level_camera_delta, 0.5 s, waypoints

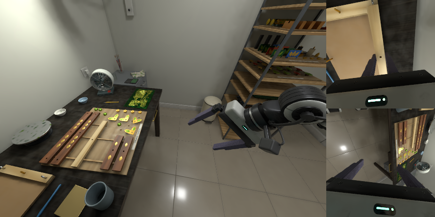R 158 350 253, -46 83 32, -71 -56 43, 128. L -804 522 44, 1 100 1, -98 0 17, 33. Base. Camera 597, 0 65 76, 100 0 0

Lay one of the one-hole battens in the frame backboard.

R500500500 L499519500500500501468
